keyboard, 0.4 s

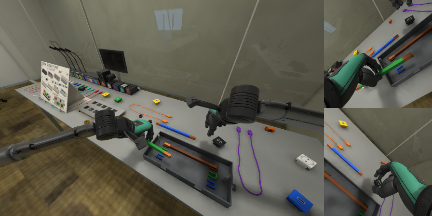R 182 328 285, -1 100 0, 32 0 95, 27, tips 15 26 124, 24 68 125, 6 68 125, -10 40 66, -21 39 58. L -72 395 282, 4 100 3, -56 5 -83, 3, tips 15 -38 123, 23 -56 125, 6 -56 124, -10 -43 56, -22 -42 51. Base. Head 5 29. Camera 1280, -1 61 79, 100 1 0

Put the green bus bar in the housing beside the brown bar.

R> d95 f7 w38 q8 x1 L> d101 f8 s33 i1 q3 l1 x3 thumb 1 0 1 index -1 0 -1
